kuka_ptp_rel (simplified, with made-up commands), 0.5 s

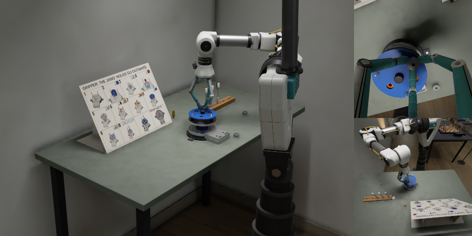R joints 41 87 -36 108 -92 92 0, 410 -438 113, 0 0 -100, -94 -35 0, 18, tips 0 -15 199, 14 8 199, -14 7 199. Torso joints 305. Base. Camera -204 1749 1043, 29 -87 -40, -95 -32 1

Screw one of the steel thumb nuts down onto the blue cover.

PTP_REL {A1 -0.49, A2 0.10, A3 0.38, A4 -0.05, A5 0.30, A6 -0.37, A7 57.48}
GRIP(3.6)
